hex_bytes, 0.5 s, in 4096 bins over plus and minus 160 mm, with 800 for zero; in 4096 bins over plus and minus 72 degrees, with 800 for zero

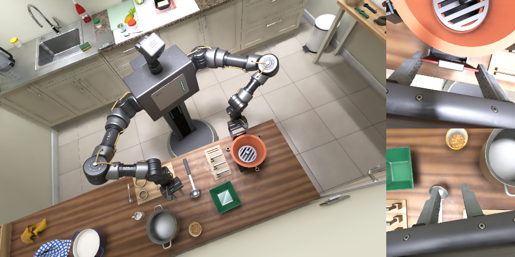R -280 1110 116, 21 91 -37, -86 -1 -51, 36. L 83 1207 499, 12 93 -35, -95 0 -33, 89. Base. Camera 1348, -16 89 42, 98 18 0

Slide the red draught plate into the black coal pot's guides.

800800800800800800AD081B7FC89C800800800475800800800
